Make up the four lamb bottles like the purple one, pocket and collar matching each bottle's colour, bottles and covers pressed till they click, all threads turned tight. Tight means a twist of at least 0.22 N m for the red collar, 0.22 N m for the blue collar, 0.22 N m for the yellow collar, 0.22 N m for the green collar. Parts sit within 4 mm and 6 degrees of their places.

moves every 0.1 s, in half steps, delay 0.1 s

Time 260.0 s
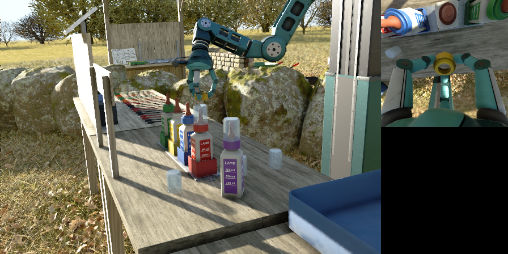C515 R507555577500600500528500596041t500471652i525515652m476514652e574519591

hold
Ri477485487
R494498499i477485487
R486488498i477485488
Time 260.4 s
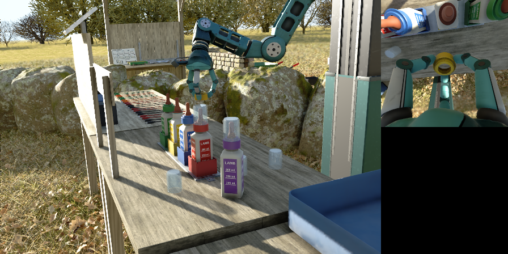C515 R506556577500600500528500596041t500471652i525515652m476514652e574519591

R470480493500498500500i477485488m523486487
R448474490i477485488m523486487
R428470486500498500500i477485488m523486488
R419474484500498500500i477485488m523486488
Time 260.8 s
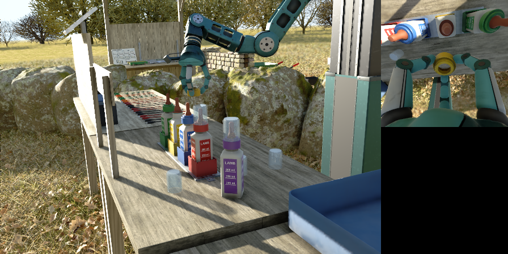C515 R498551576500600500527500596041t500471652i525515652m476514652e567514590

R429482487i477485488m523486488
R451498492i477485488m523486488
R472508494i477485488m523486488
Ri477485488m523486488
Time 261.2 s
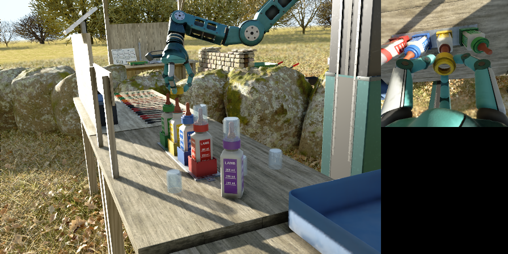C515 R484549573501600500527499596041t500471652i525515652m476514652e554504589

Ri477485488m523486488
Ri477485488m523486488
Ri477485488m523486488
R502502501i477485488m523486488
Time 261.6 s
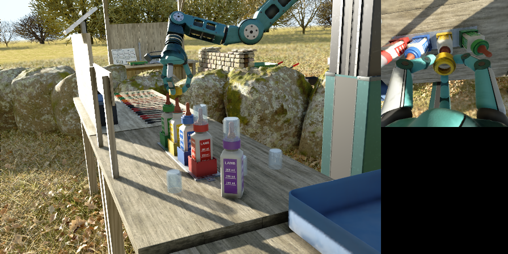C515 R483549573500600500527499596041t500471652i525515652m476514652e553503589

R505502502i477485488m523486488
R507506505i477485488m523486488
R505518502i477485488m523486488
R502530501i477484488m523486488
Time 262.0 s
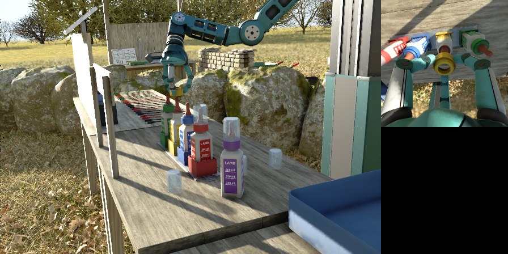C515 R484550574500600500527500596041t500471652i525515652m476514652e554503589

R500544500i477484488m523486488
R500554500i477484488m523486488
R500556500i477484488m523486488
R500550500i478484488m523486488
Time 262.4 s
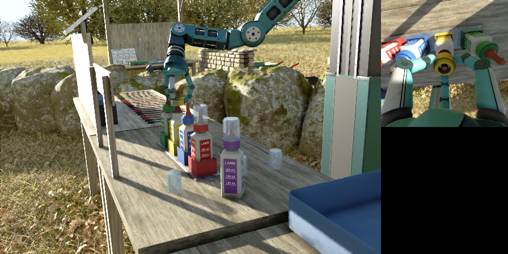C515 R484561574501600500527499596041t500471652i525515652m476514652e555504590

R500536500i478484488m523486488
R500522500i478484488m523486488
R500510500i478484488m523486488
R503506499500514500500i477484488m523486488
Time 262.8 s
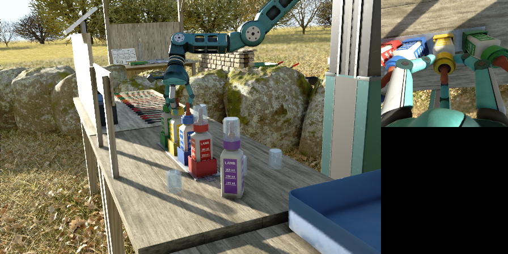C515 R484568574500600500527500596041t500471652i525515652m476514652e554504590

R503506499500550500500i477484488m523486488
R503506499500578500500i478484488m523486488
R502506501500588500500i478484488m523486488
R502506501500588500500i478484488m523486488
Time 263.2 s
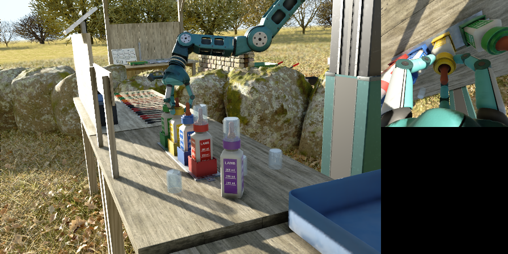C515 R484568574500600500563500578041t500471652i525515652m476514652e560509588

R503504499500590500500i478484488m523486488
R502504501500576500500i478484488m523486488
R500504500500542500500i478484488m522486488
Ri478484488m523485488
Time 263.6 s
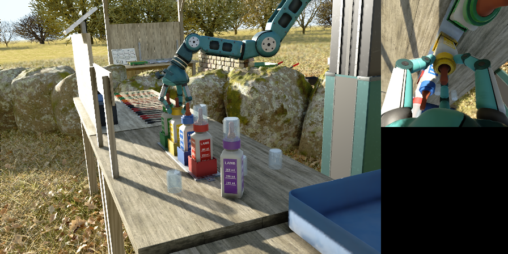C515 R484568574500600500595500531041t500471652i525515652m476514652e566514585

Ri478484488m523485488
Ri478484488m522485488
Rt500512496i486490494m514491494
R502504501501504498500t500502499i497498499m503498499
R502504501501506498500t500499500i501500500m499500500
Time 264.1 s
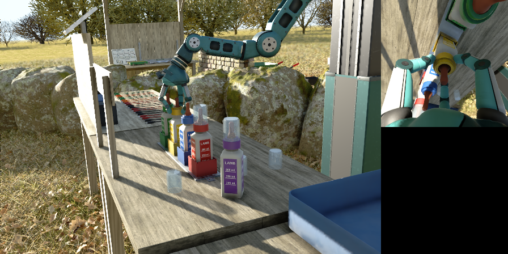C515 R484568574500600500596500528042t500470652i526515652m475514652e567514585

R502504501500506500500t500499500i501501500m499501500
R500504500502496496500t500498500i501501500m499501500
R498502499506478487500t500498500i502501500m498501500
R496500498509454480500t500494500i505503500m494503500
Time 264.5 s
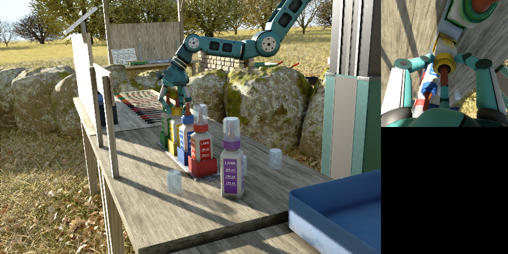C515 R484568573503600501595497530047t500468652i528516652m474515652e566514584

R497498497511422479500
R497496497515400480500t500497500
R498496495518392484500
R500498496516392489500
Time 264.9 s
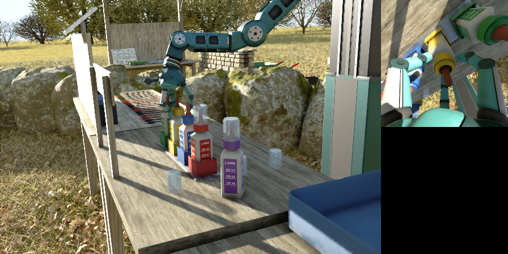C515 R484568573512598518559479578057t500462652i532518652m468518652e554504583

R503498497509392495500
R504498500503390499500
R504500502500390500500
R503500503500392500500
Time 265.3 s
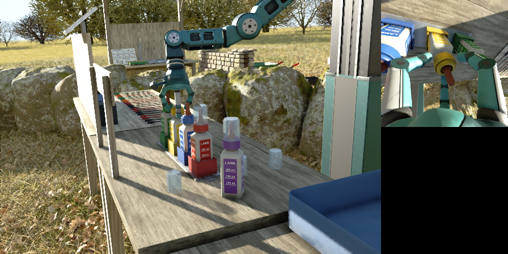C515 R484568573495596528482472594058t500463652i532519652m468518652e549498581

R501500503500392500500
R501500503500390500500
R502500501500392500500
R501500503501392498500
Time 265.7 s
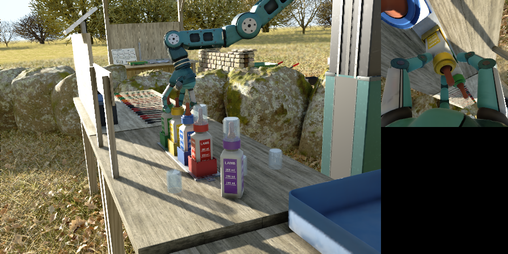C515 R484568574476596515418472550058t500463652i532519652m468518652e548497581

R501500503501392498500
R499498502500390500500
R499500502500392500500
R499500502501392498500
